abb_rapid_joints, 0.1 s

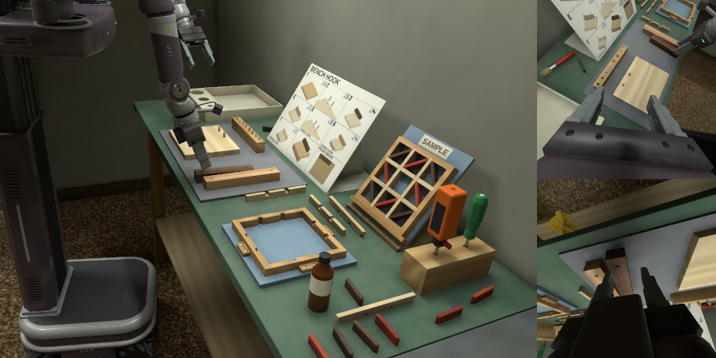R joints 10 31 97 43 -35 -11 -164, 395 -222 67, 33 6 -94, -17 99 0, 50. L joints 24 26 49 100 94 42 7, 407 182 244, 37 -56 -74, -83 -56 1, 75. Torso joints 904. Base. Camera 335 -1444 637, 18 87 -45, 98 -17 6
T_ROB_R: MoveAbsJ [10.1,30.8,96.7,43.3,-35.2,-11.5,-164.2], vmax, fine, tool0;
T_ROB_R: g_MoveTo 49.7;
T_ROB_L: MoveAbsJ [24.1,25.9,49.3,100.2,94.4,41.7,7.2], vmax, fine, tool0;
T_ROB_L: g_MoveTo 75.0;
Set_torso [904.3];
Set_base [0.0,0.0,0.0];

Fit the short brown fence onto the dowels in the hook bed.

T_ROB_R: MoveAbsJ [12.3,31.5,95.2,46.9,-31.0,-12.1,-169.9], vmax, fine, tool0;
T_ROB_L: MoveAbsJ [24.1,26.5,49.6,99.7,94.8,41.7,6.8], vmax, fine, tool0;
Set_torso [907.4];
Set_base [0.1,0.0,0.0];
